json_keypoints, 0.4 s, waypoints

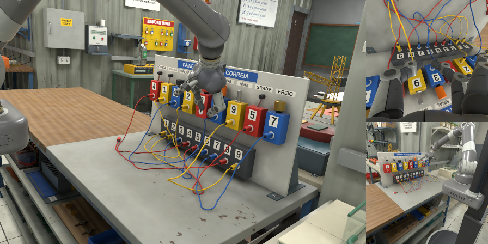R 674 -171 258, 38 32 -87, -5 94 33, 21, tips 0 -23 175, 30 117 163, 0 21 178, -30 114 166. Base. Camera -18 -828 467, 65 71 -27, 75 -65 9
{"arm": {"points": [628.8, -210.3, 362.1, 675.4, -190.5, 251.5, 673.3, -152.2, 264.8], "thumb": [0.0, -22.7, 175.1], "index": [30.3, 117.3, 163.4], "middle": [0.0, 21.1, 177.6], "ring": [-30.3, 113.7, 166.2]}, "base": [0.0, 0.0, 0.000]}

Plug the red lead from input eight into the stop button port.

{"arm": {"points": [574.0, -131.7, 376.3, 616.6, -112.7, 263.7, 608.8, -73.0, 275.4], "thumb": [0.0, -23.5, 175.2], "index": [30.3, 124.3, 157.4], "middle": [0.0, 21.7, 177.9], "ring": [-30.3, 124.4, 157.4]}, "base": [0.1, 0.0, 0.000]}
